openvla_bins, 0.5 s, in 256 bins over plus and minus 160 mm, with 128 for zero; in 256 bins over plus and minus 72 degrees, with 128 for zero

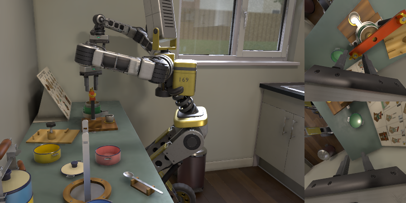R -323 -285 1573, -3 97 25, -100 -3 1, 36. L -325 -69 1366, -3 97 24, -63 17 -76, 45. Base. Camera 465, 3 -97 -25

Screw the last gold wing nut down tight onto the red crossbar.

128 128 128 128 128 128 83 128 128 128 132 26 102 104 128 128 128
